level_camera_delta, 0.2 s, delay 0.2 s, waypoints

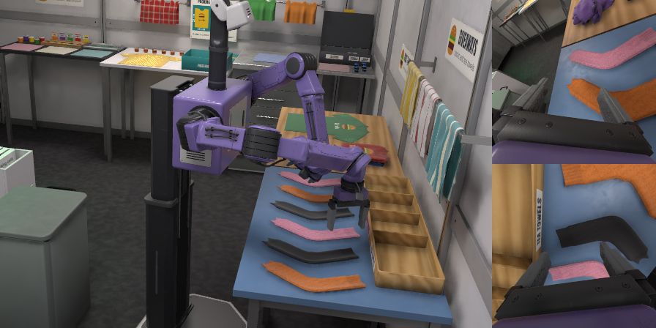R 360 797 1536, 0 100 0, -97 0 -25, 94. L 257 799 1954, -21 53 82, 82 55 -14, 94. Base. Camera 1709, 2 37 93, 100 -6 0

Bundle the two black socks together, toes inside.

R500500500501500499500 L427543341459545509500 B500500500
